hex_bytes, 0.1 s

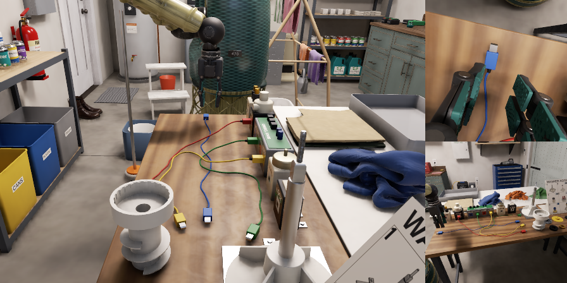R -2 364 1119, 0 100 -1, 100 0 -7, 39. Base. Camera 1242, 1 42 91, 100 -2 0

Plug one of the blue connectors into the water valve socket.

8197E78137F88097B8A6D800800800
